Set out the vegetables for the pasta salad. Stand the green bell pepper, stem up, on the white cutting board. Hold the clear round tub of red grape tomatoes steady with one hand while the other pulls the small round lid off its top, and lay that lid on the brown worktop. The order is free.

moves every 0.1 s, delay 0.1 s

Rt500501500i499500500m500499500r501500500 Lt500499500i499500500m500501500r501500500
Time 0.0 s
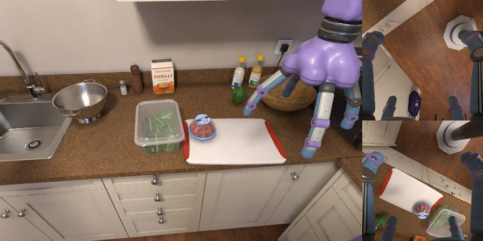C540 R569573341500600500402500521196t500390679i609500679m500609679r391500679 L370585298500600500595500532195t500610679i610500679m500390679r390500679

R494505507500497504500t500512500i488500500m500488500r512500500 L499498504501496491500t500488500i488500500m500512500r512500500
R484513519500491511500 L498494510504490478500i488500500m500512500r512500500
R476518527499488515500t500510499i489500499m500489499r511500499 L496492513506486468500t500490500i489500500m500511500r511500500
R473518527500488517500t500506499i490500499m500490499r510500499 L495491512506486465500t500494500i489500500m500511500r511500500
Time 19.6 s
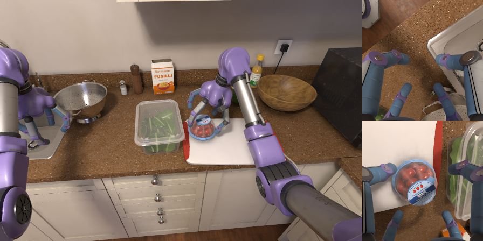C540 R524639411471596501434479572144t500418679i581500679m500581679r419500679 L377625382498600505404499473080t500550679i549500679m500450679r450500679

R500523500
R501516500
R500509500
hold
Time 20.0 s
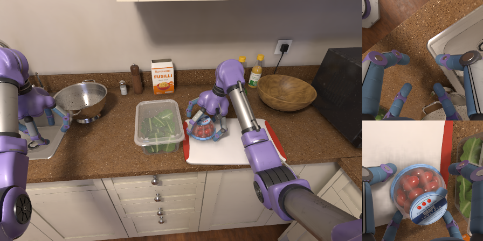C540 R524645411471596501434479572144t500418679i581500679m500581679r419500679 L377625382498600505404499473080t500550679i549500679m500450679r450500679

hold
R500500499t500508500i494500500m500494500r506500500
R500498499t500514500i488500500m500488500r513500500
Ri488500500m500488500
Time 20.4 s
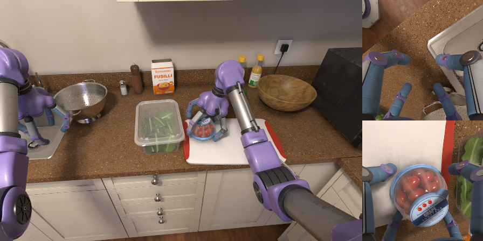C540 R524645411472596501434480572137t500422679i578500679m500579679r422500679 L377625382498600505404499473080t500550679i549500679m500450679r450500679

R500498500t500495500i488500500m500488500r512500500
Ri488500500m500488500r506500500
Ri488500500m500488500r499500500
Ri499500500m500488500
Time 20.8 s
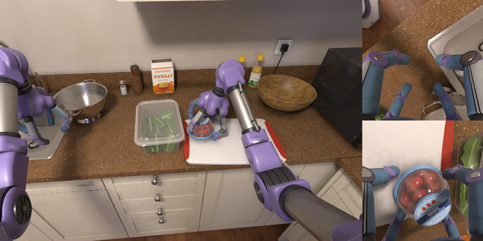C540 R524645411471596501434479572123t500421679i564500679m500564679r433500679 L377625382498600505404499473080t500550679i549500679m500450679r450500679

Rt500505500i495500499m500495499r507500499
Rt500514499i484501496m501485496r521500497
Rt500522498i472501493m500476493r531500494
Rt500520498i469501492m500473492r533500493
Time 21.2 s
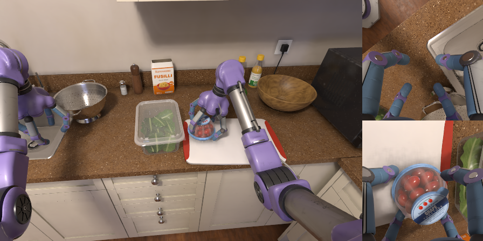C540 R524645411471596501434479572112t500426679i562499678m500557678r434500678 L377625382498600505404499473080t500550679i549500679m500450679r450500679

R499495502t500519498
R498486504502500501500i470500492
R497476507504500501500
R497468510505500501500
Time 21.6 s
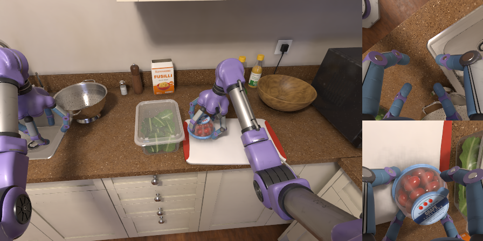C540 R523640413470595503434477571110t500427679i561499678m500557678r435500679 L377625382498600505404499473080t500550679i549500679m500450679r450500679

R496461513506500502500
R495455514507500502500
R487453512507499502500
R475456508506498501500
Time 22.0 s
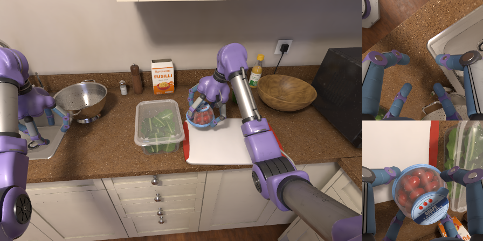C540 R520622418468594512434469569110t500427679i561499678m500557678r435500679 L377625382498600505404499473080t500550679i549500679m500450679r450500679

R463467502504496501500
R453481495501494500500
R448493489499493499500
R445497486498493499500
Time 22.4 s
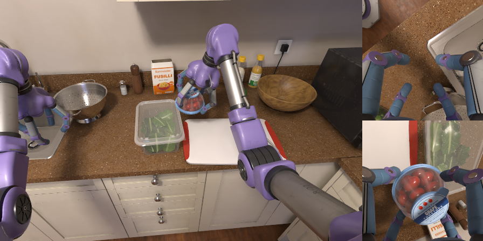C540 R504613418467594512430467563110t500427679i561499678m500556678r435500679 L377625382498600505404499473080t500550679i549500679m500450679r450500679

R446498486498493499500
R446499486497493499500
R446499486497493499500
R446499486498493499500i470502492
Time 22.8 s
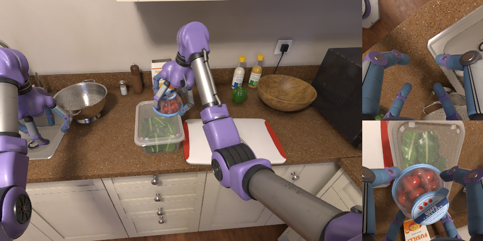C540 R482613411468594505423471557110t500427679i561499678m500556678r435500679 L377625382498600505404499473080t500550679i549500679m500450679r450500679

R446499486498493499500
R445499486498494499500
R445499486498494499500
R446499486497493499500
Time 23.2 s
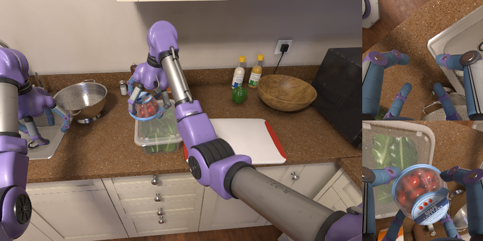C540 R459613405470595499417474550110t500427679i561500678m500557678r435500679 L377625382498600505404499473080t500550679i549500679m500450679r450500679

R447499486497493499500
R446499486498493500500
R449504487499494500500
R455513489499495500500
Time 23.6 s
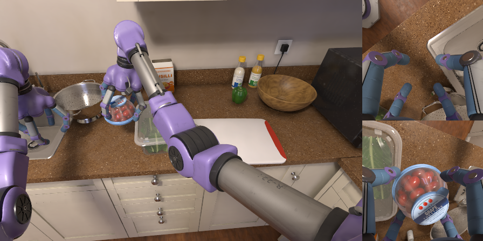C540 R436613399472596492412478542110t500427679i561500678m500557678r435500679 L377625382498600505404499473080t500550679i549500679m500450679r450500679

R463523492498496500500
R476536495499497500500
R489545498
R497547500
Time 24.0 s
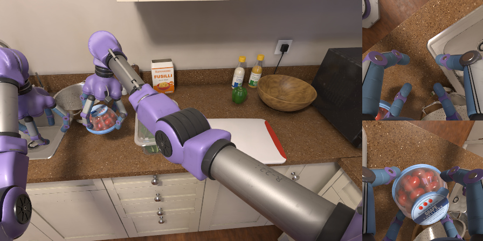C540 R423625395474596488409480537110t500427679i561500678m500557678r435500679 L377625382498600505404499473080t500550679i549500679m500450679r450500679

R499541502
R501533502
R501524502
R501513502
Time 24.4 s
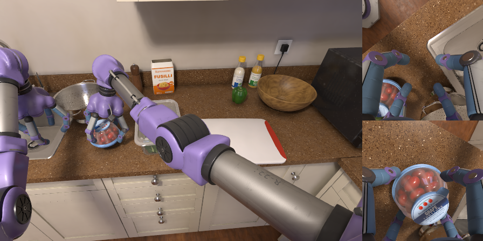C540 R422642395474596488409480537110t500427679i561500678m500557678r435500679 L377625382498600505404499473080t500550679i549500679m500450679r450500679

hold
hold
hold
hold
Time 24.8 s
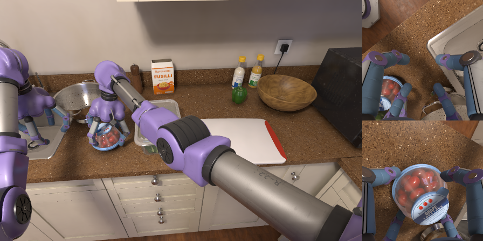C540 R422644396473596488410479537110t500427679i561500678m500557678r435500679 L377625382498600505404499473080t500550679i549500679m500450679r450500679

R500504500
R500508500
R501510500
R500508500m500475493r532501492
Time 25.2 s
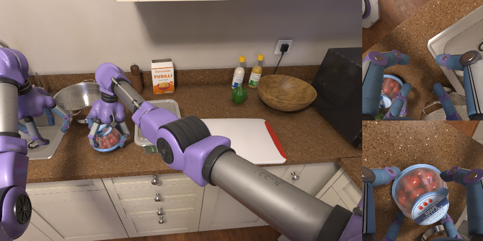C540 R422646396473596488410479538110t500427679i561500678m500557678r435500679 L377625382498600505404499473080t500550679i549500679m500450679r450500679

hold
hold
R500500500
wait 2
R500501500t500509499i485501497m500487497r516500497
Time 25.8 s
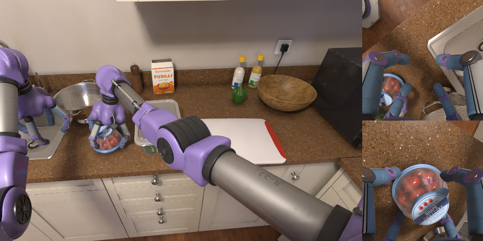C540 R422648396474596489410480538110t500427679i561500678m500557678r435501678 L377625382498600505404499473080t500550679i549500679m500450679r450500679

Rt500499500i499500500m500499500r501500500
Rt500498500i502500500m500502500r498500500
Rt500496500i504500500m500504500r496500500
Rt500490500i515500500m500516500r489500500
Rt500487500i522500500m500526500r483500500
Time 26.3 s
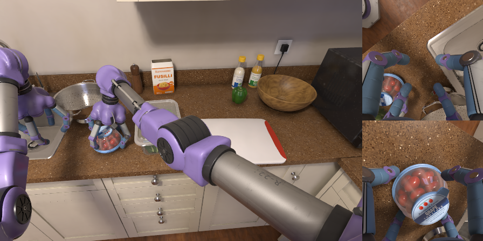C540 R422648396473596488410479538118t500423679i565500678m500561678r431501679 L377625382498600505404499473080t500550679i549500679m500450679r450500679

Rt500494500i515500500m500520500r488499500
Rt500502500m500509500r495499500
hold
hold
